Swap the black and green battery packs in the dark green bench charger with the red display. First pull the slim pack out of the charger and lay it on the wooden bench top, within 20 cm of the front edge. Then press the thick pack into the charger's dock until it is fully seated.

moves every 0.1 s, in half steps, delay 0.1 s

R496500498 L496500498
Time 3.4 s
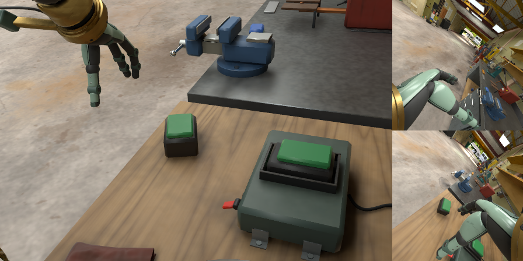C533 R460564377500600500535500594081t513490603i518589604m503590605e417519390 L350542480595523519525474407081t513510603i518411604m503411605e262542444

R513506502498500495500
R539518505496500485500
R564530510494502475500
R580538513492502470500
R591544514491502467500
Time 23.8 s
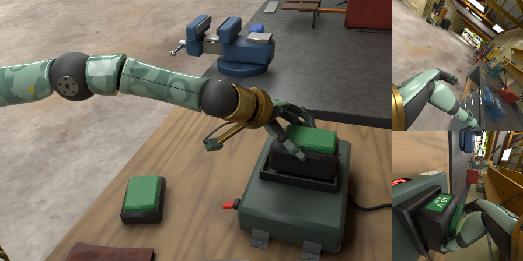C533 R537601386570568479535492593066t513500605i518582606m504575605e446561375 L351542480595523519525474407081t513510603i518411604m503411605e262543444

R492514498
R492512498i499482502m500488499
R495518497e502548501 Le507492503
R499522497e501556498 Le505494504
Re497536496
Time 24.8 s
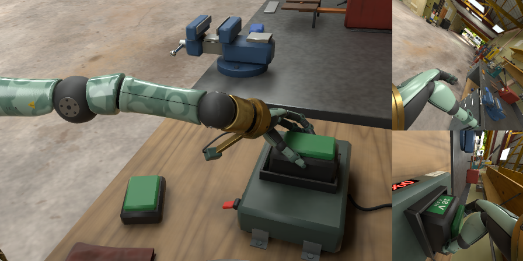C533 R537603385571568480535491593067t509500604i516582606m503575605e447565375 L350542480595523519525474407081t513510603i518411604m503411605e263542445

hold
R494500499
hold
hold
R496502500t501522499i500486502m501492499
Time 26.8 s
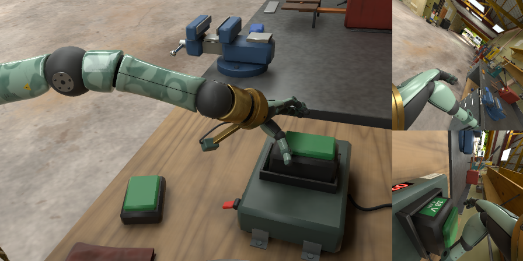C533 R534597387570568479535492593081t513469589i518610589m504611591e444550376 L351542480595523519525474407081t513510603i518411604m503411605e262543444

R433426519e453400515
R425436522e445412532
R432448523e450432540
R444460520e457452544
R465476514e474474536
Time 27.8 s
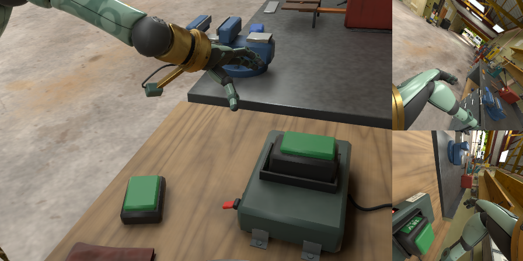C533 R514577394570568479536492593081t513469589i518610589m504611591e428526386 L351542480595523519525474407081t513510603i518411604m503411605e262542444

hold
hold
hold
R496500503
hold
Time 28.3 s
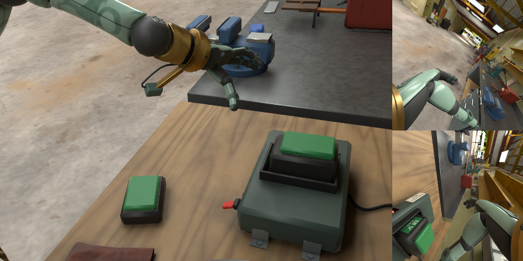C533 R514577394570568479536492593081t513469589i518610589m504611591e428526386 L351542480595523519525474407081t513510603i518411604m503411605e262542444

R496498500
hold
hold
hold
hold
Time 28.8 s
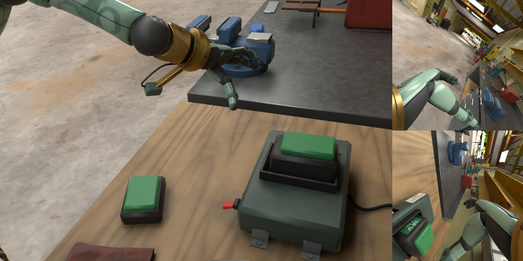C533 R514577394570568479536492593081t513469589i518610589m504611591e428526386 L350542480595523519525474407081t513510603i518411604m503411605e262542444

hold
hold
hold
hold
hold
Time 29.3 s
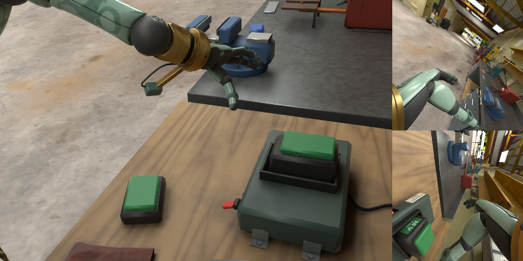C533 R514577394570568479536492593081t513469589i518610589m504611591e428526386 L351542480595523519525474407081t513510603i518411604m503411605e262542444

done
